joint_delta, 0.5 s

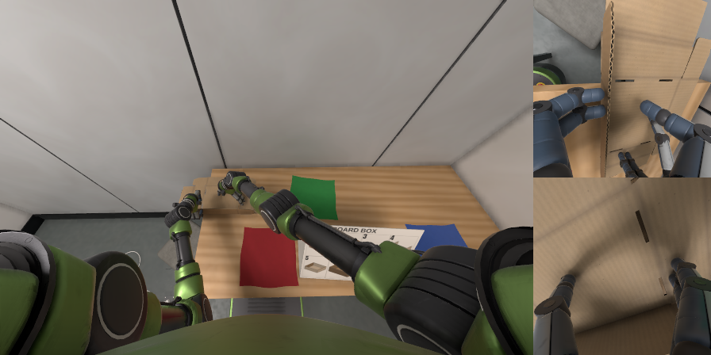R joints -37 45 19 36 -35 123, 571 198 16, 0 -1 -100, -35 -94 1, 126, tips 0 -76 145, 12 74 147, -12 74 147. L joints 23 -10 100 32 -39 141, 503 345 52, 31 0 -95, 95 0 31, 42, tips 0 31 129, 12 -30 131, -12 -27 129. Torso joints 693. Base. Camera 100 -1 907, 56 0 -83, -1 -100 0

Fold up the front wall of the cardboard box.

R500514450535524459491t500503501i500490504m500493503 L513479505521505471501t500500500i500500500m500499502 T499 B500500500
